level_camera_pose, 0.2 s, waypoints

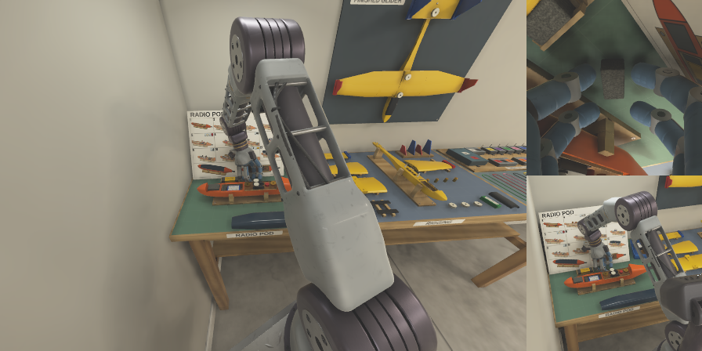R -44 485 601, 29 94 -18, 54 0 84, 27, tips 19 -22 146, 18 22 146, -18 22 146, -18 -21 146. Base. Head -30 38. Camera 1368, 0 61 79, 100 0 0
R489621400529594482554500584027t500500500i500500500m500500500r500500500 B500500500 E500500

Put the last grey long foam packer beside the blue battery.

R489622400529594482554500584026t500501500i500499500m500499500r500501500
